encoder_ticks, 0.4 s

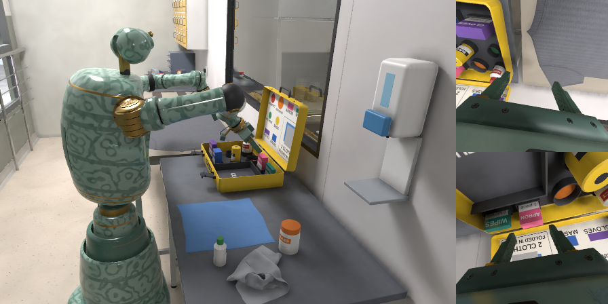R joints 115 18 -120 100 -145 77 -98, 609 -92 132, 63 -9 -77, 15 99 0, 68. L joints 88 59 -72 111 101 -95 64, 551 270 182, 41 -11 -91, 28 96 1, 86. Torso joints 275. Base. Camera -50 -1287 663, 37 85 -38, 92 -39 3
3358,2258,679,3182,398,2925,928,68,3050,2721,1234,3315,3200,968,2771,86,275,0,0,2048

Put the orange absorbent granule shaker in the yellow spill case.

3424,2316,702,3340,496,2960,882,68,3050,2721,1233,3315,3200,968,2771,86,275,0,0,2048
